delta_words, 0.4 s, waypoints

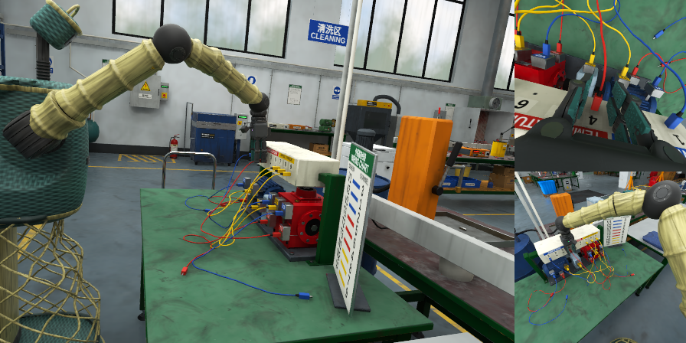R 28 229 1535, 9 100 3, -31 0 95, 36. Base. Camera 533, 2 18 98, 100 -10 0

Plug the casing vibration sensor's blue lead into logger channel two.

R left 16 up 16 near 10 tipaway 0 B500500500
